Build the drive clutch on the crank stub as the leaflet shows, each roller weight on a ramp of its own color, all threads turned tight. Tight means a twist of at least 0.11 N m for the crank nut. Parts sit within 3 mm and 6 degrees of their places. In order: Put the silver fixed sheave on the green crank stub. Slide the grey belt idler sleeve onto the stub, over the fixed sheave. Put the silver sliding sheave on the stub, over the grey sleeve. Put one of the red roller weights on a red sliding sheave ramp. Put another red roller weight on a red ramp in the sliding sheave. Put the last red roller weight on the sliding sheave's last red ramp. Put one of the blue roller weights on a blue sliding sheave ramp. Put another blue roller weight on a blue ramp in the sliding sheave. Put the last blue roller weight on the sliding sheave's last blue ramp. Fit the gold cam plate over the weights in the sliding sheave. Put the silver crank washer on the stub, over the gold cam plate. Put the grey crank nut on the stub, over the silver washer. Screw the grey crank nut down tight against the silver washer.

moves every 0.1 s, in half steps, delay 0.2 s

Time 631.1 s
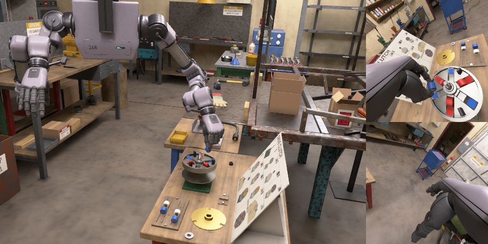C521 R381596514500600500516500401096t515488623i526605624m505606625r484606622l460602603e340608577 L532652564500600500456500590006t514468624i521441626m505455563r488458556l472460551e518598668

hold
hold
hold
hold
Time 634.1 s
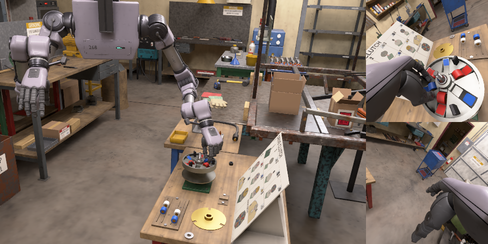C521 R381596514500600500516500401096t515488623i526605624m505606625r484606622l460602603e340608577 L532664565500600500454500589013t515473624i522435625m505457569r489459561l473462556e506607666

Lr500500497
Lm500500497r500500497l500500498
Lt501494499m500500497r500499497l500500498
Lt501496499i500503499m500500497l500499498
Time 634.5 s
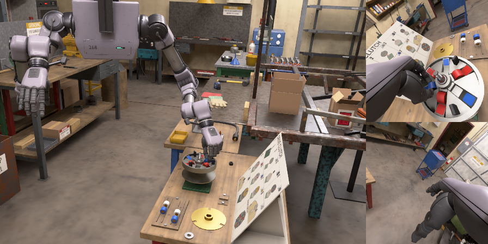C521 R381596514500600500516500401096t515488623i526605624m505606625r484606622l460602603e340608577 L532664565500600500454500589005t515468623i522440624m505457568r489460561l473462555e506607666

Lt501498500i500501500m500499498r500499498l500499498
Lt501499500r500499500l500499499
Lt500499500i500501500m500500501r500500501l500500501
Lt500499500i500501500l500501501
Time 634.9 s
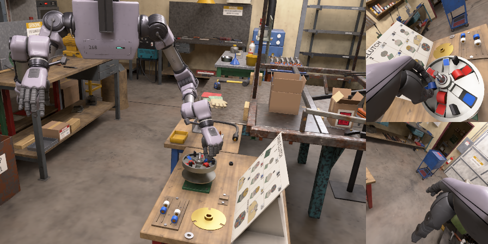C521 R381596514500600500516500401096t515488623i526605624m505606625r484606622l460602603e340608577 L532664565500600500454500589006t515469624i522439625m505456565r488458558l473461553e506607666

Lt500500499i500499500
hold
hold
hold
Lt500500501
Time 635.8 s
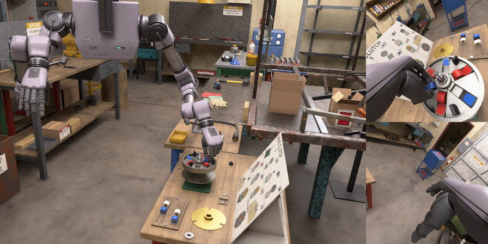C521 R381596514500600500516500401096t515488623i526605624m505606625r484606622l460602603e340608577 L532664565500600500454500589008t514470624i522438625m505456566r488458559l473462554e506607666

L500440500t500501500m500500501l500500501
L499426498t500502500i500498500m500500504r500501504l500500503
L494424490500506500500i500497500m500500506r500501505l500500504
L483436477500514500500t500502500m500500506r500501505l500500504
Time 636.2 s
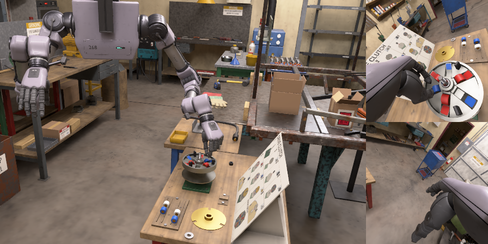C521 R381596514500600500516500401096t515488623i526605624m505606625r484606622l460602603e340608577 L532656565500600500454500589008t514470624i522438625m505456567r488459559l473462554e511604668

L469464458500520500500r500500503
L456490438501524502500i500499501m500500502r500500502
L443522420501524502500l500500501
L434542409500526500500
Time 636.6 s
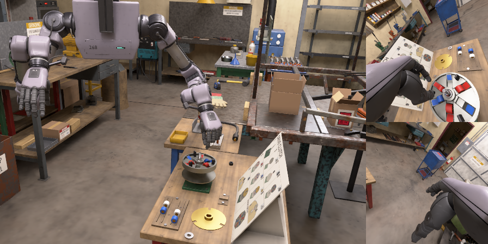C521 R381596514500600500516500401096t515488623i526605624m505606625r484606622l460602603e340608577 L528645559500600500464500593011t514472624i522435625m505457573r489460565l473462559e517601665

L429556405500528500500
L432560406500530500500
L434560405499530498500
L436558408499528498500
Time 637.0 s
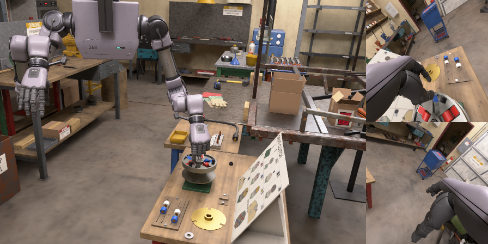C521 R381596514500600500516500401096t515488623i526605624m505606625r484606622l460602603e340608577 L515654540500600501482499598012t514472624i522435626m505457574r489460566l473462559e494617645

L432562406498528501500
L436560408498524501500
L436562408499522498500
L438560416499518498500
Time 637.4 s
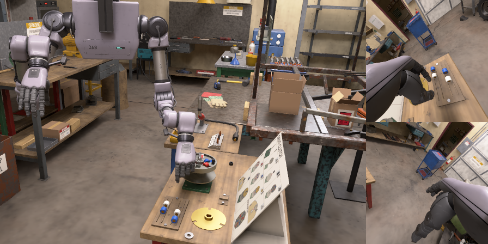C521 R381596514500600500516500401096t515488623i526605624m505606625r484606622l460602603e340608577 L501666521499600500502500600012t514472624i522435626m505457574r489460566l473462560e479620624

L454554437499512498500
L473546460500508500500
L490528485
L498510497498502501500
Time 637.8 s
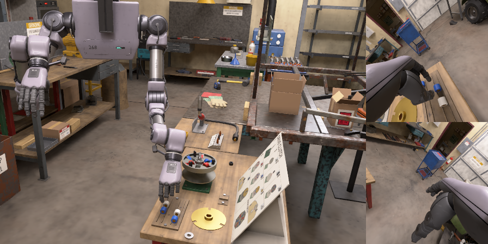C521 R381596514500600500516500401096t515488623i526605624m505606625r484606622l460602603e340608577 L489678506500600500514500599012t514472624i522435626m505457574r489460566l473462560e471615606

hold
hold
hold
L502500499
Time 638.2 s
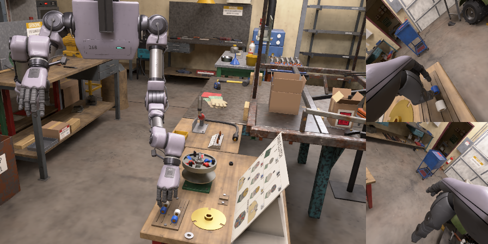C521 R381596514500600500516500401096t515488623i526605624m505606625r484606622l460602603e340608577 L488680505500600500516500599012t514472624i522435626m505457574r489460566l473462560e470614603

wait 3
L503508501
L506518501500502500500
L503526501
L500528500t501499501i500503500
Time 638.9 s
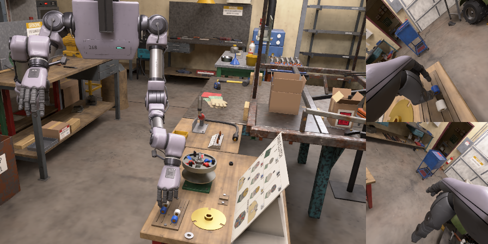C521 R381596514500600500516500401096t515488623i526605624m505606625r484606622l460602603e340608577 L489681505500600500516500599012t514472624i522435626m505457574r489460566l473462560e471614603

L500526500t501496501i500506500
L500518500t500495500i499506500
L500510500t500494500i499506500
L500504500t500497499i500503499
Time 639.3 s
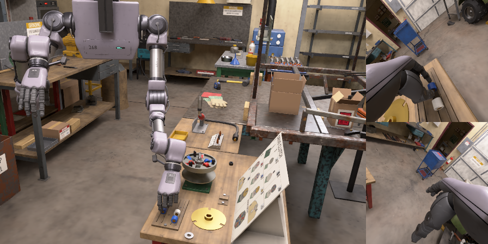C521 R381596514500600500516500401096t515488623i526605624m505606625r484606622l460602603e340608577 L489687505500600500517500599008t515470625i522438626m505457574r489460566l473462560e472613601

Lt501493498i500506497m500500499l500500499
Lt501489497i499510496m500500497r500500497l500500497
Lt501487496i499512495
Li499512496m500500497r500500497l500500498
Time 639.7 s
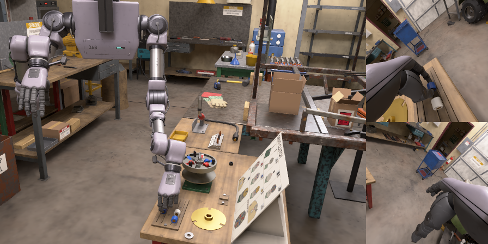C521 R381596514500600500516500401096t515488623i526605624m505606625r484606622l460602603e340608577 L489687505500600500517500599006t515469625i522440626m505457573r489460565l473462559e472613601

Lt502488497m500500497r500500497l500500498
Lm500500497l500500498
Lt503489497m500500497r500500497l500500498
hold
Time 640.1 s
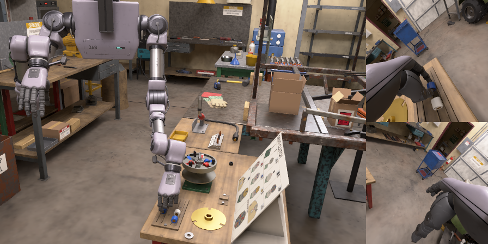C521 R381596514500600500516500401096t515488623i526605624m505606625r484606622l460602603e340608577 L489687505500600500516500599004t514468624i522440625m505456569r489460561l473462556e472613601

L500498500m500500497r500499497l500499498
L500488500
L501472502499502498500m500500497r500499498l500499498
L505450508500512500500
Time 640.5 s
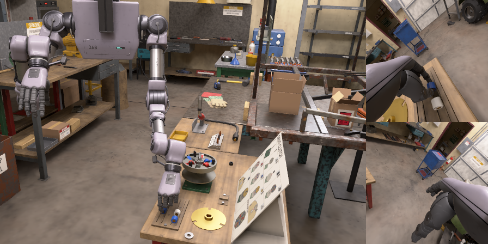C521 R381596514500600500516500401096t515488623i526605624m505606625r484606622l460602603e340608577 L489687505500600500517500599005t514468624i522440625m505456566r488459558l473462553e472613601

L514434522500524500500
L532422544500540500500m500499499r500499499l500499499
L547420567502556499500
L556424583502564499500
